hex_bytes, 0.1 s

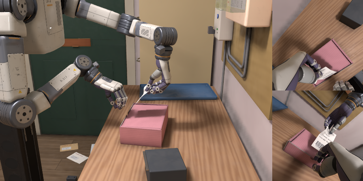R -84 449 1082, 20 98 -4, 96 -21 -20, 10, tips 15 35 124, 21 59 125, 4 60 125, -12 60 121, -28 62 109. L 46 374 1054, -68 72 15, -71 -69 16, 0, tips 16 -40 125, 22 -51 126, 4 -53 125, -12 -47 122, -27 -49 109. Base. Camera 1331, -1 34 94, 100 2 0

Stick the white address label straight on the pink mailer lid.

800800800800800800E4A80080080080080080080080080080080080080080080080A7DD82C8037FE7D7FFB800800800800800800800800800800800800800800800800800800
